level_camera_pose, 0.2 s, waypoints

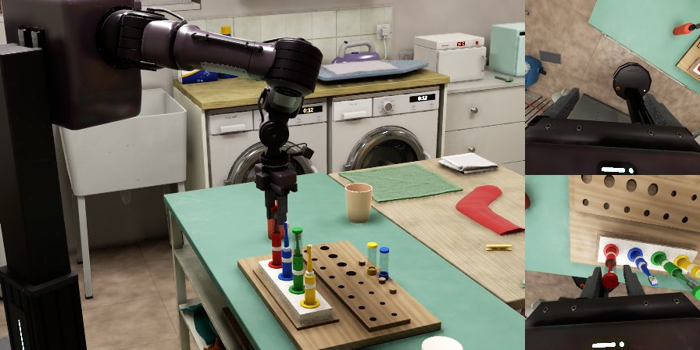R 13 630 1551, 0 100 0, 54 0 -84, 36. L -384 274 1967, 0 100 0, 69 0 -72, 110. Base. Camera 809, -1 32 95, 100 3 0
R503657638500600500554500416036 L404568742500600500569500428110 B500500500

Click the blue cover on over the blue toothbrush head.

L404569742500600500569500428110
